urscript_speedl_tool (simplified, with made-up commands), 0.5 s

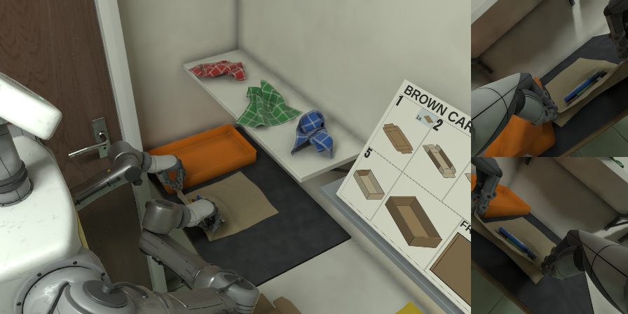R -89 1041 935, 21 96 17, 73 -27 62, 0, tips 17 44 135, 26 55 136, 6 52 136, -11 52 132. L -196 1042 1115, 24 97 11, -87 26 -41, 0, tips 17 -41 136, 25 -52 135, 7 -53 136, -11 -51 132. Base. Camera 1108, 0 64 77, 100 1 0

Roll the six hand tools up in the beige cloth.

right: speedl(in_tool([-0.002, 0.008, -0.002, 0.04, 0.00, 0.00]), a=5)
right: rq_move(255)
right: set_thumb([0.000, 0.005, -0.002])
right: set_index([-0.001, -0.001, -0.002])
right: set_middle([0.000, 0.000, 0.000])
right: set_ring([0.000, 0.000, 0.000])
left: speedl(in_tool([-0.001, -0.008, -0.004, -0.03, -0.01, 0.00]), a=5)
left: rq_move(255)
left: set_thumb([0.000, 0.000, 0.000])
left: set_index([0.000, 0.000, 0.000])
left: set_middle([0.000, 0.000, 0.000])
left: set_ring([0.000, 0.000, 0.000])
set_base([0.000, 0.000, 0.000])
